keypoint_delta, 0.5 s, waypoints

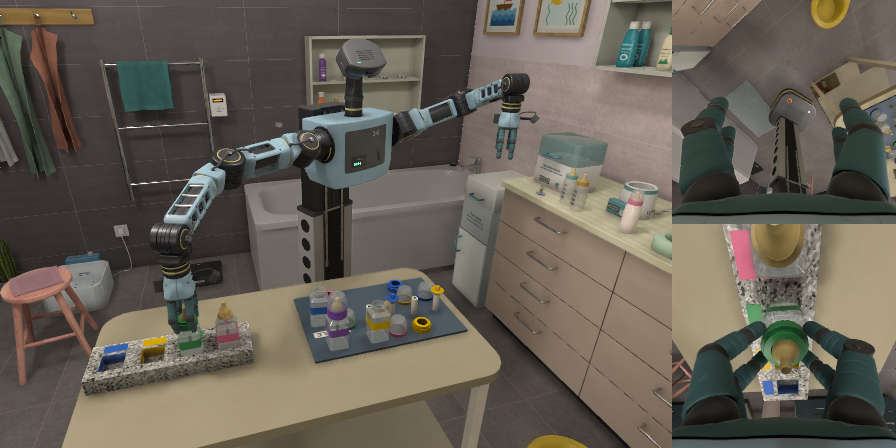R -362 634 817, 0 100 0, 23 0 -97, 38, tips 19 -26 131, 19 28 131, -19 26 131, -19 -24 131. L 581 387 1432, 0 100 0, -30 0 -95, 112, tips 19 66 131, 19 -66 131, -19 -66 131, -19 66 131. Base. Camera 757, 0 42 91, 100 0 0

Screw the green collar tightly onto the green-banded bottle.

R500498500451501474550501527t500493500i500505500m500506500r500492500 L500500500 B500500500
